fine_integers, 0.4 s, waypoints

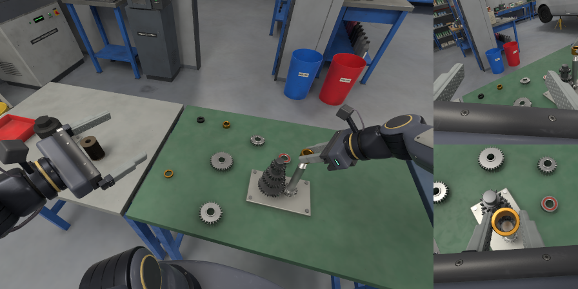R 473 -132 232, 28 58 -77, 90 -44 0, 35. L 277 278 393, 89 -45 -7, -45 -84 -30, 110. Base. Camera 46 20 700, 64 17 -75, 26 -97 0
47307,-13164,23234,-22458,-14073,-8177,3483,27748,27803,39330,20598,-8355,20646,11000,0,0,0

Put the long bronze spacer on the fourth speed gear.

47308,-13339,12236,-22454,-14076,-8188,0,27746,27802,39327,20592,-8356,20650,11000,4,7,1
